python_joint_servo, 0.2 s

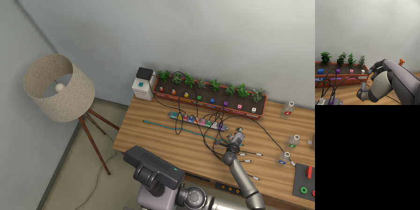R joints 92 95 75 136 15 48 -59, 486 -258 1042, 58 34 -74, 74 -60 31, 15, tips 14 20 91, 14 59 92, 5 36 62, -8 34 55. Torso joints 820. Base. Camera -73 -231 2460, 38 27 -89, 33 -93 -15
arm.servo_j([1.599, 1.651, 1.314, 2.372, 0.258, 0.831, -1.031])
arm.gripper.move(0.015)
arm.move_thumb(0.014, 0.020, 0.091)
arm.move_index(0.014, 0.059, 0.092)
arm.move_middle(0.005, 0.036, 0.062)
arm.move_ring(-0.008, 0.034, 0.055)
torso.move(0.820)
base.move(0.000, 0.000, 0.000)

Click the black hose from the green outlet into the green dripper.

arm.servo_j([1.576, 1.669, 1.321, 2.342, 0.337, 0.776, -1.313])
arm.move_ring(-0.008, 0.034, 0.056)
